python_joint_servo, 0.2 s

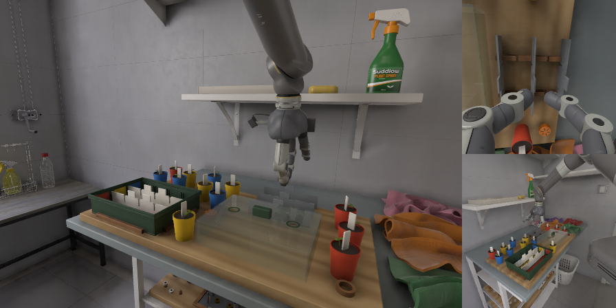R joints 1 47 27 81 -37 57 -23, 712 207 126, 13 9 -99, 78 61 16, 14, tips 0 -20 176, 30 123 158, 0 17 178, -30 123 158. Torso joints 752. Base. Camera 326 -269 294, 42 89 -19, 91 -42 3
arm.servo_j([0.012, 0.815, 0.463, 1.410, -0.639, 0.993, -0.400])
arm.gripper.move(0.014)
arm.move_thumb(0.000, -0.020, 0.176)
arm.move_index(0.030, 0.123, 0.158)
arm.move_middle(0.000, 0.017, 0.178)
arm.move_ring(-0.030, 0.123, 0.158)
torso.move(0.752)
base.move(0.000, 0.000, 0.000)

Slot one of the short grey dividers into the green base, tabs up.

arm.servo_j([0.008, 0.827, 0.458, 1.413, -0.639, 0.974, -0.390])
arm.gripper.move(0.013)
arm.move_thumb(0.000, -0.019, 0.176)
arm.move_index(0.030, 0.125, 0.157)
arm.move_ring(-0.030, 0.125, 0.157)
